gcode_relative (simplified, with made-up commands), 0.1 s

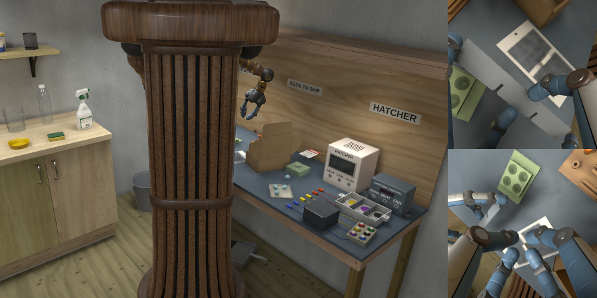R 582 -321 1077, 16 35 -92, -86 -41 -30, 22, tips 0 -21 179, 21 0 179, 0 21 179, -20 0 179. L 609 -158 976, -48 -41 -77, -75 -25 60, 27, tips 0 23 163, 116 0 177, 0 -23 163, -123 0 175. Base. Camera -1605 -21 1858, 91 -7 -42, -6 -100 3

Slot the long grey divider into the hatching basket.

T1 G91 G1 X2.3 Y6.2 Z-3.7 A1.7 B-0.3 C-2.0 S21.6
T2 G91 G1 X-6.5 Y-7.8 Z1.0 A-0.3 B2.7 C4.1 S12.7
